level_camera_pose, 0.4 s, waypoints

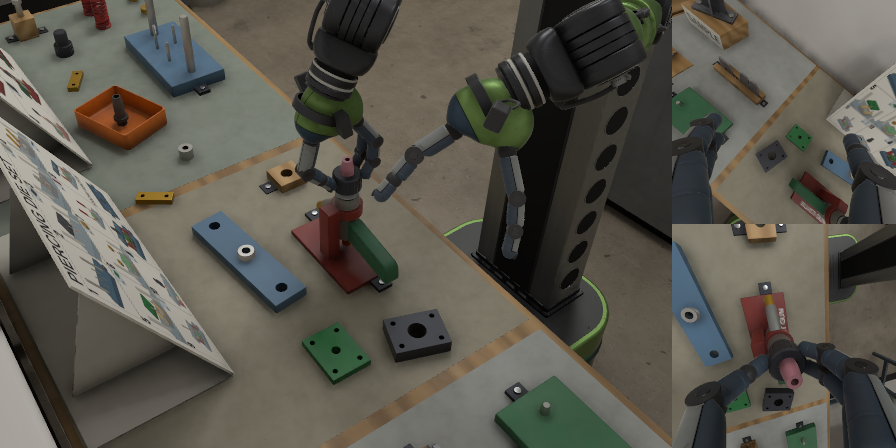R 8 678 814, 18 98 10, 84 -20 51, 30, tips 0 -23 143, 12 23 146, -12 26 146. L 118 571 615, -38 77 -52, -91 -19 38, 126, tips 0 75 145, 12 -74 147, -12 -74 147. Base. Camera 823, 0 69 73, 100 0 0
R502670454518598510584480551030t500500500i500500500m500500500 L529643404462577448409481538126t500500500i500500500m500500500 B500500500

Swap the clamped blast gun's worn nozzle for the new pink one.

R503670454516598489581481445015t500522492i500480493m500477492 L530643404462577448409481538126
